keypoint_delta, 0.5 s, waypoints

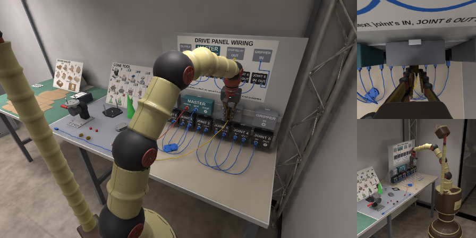R 260 531 846, 9 98 17, 88 0 -47, 13. Base. Camera 736, -1 54 84, 100 3 0

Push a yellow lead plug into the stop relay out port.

R499500499491499506510499495 B500500500
